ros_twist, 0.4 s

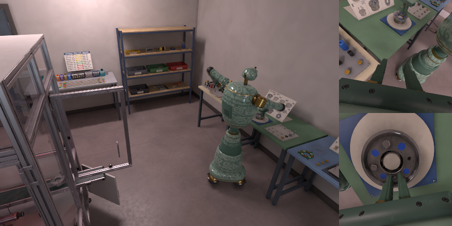R 429 3 917, 0 -1 -100, 100 -8 0, 12. L 183 462 1079, 39 -66 -65, -86 -51 0, 40. Base. Camera -1528 -1557 2198, 35 80 -49, 92 -40 0

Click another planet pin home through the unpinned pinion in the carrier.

right_twist: {linear: {x: 0.001, y: 0.002, z: 0.015}, angular: {x: 0.00, y: 0.00, z: 0.00}}
right_gripper: {position: 0.000}
left_twist: {linear: {x: 0.000, y: 0.000, z: 0.000}, angular: {x: 0.00, y: 0.00, z: 0.00}}
left_gripper: {position: 0.040}
cmd_vel: {linear: {x: 0.000, y: 0.000}, angular: {z: 0.000}}
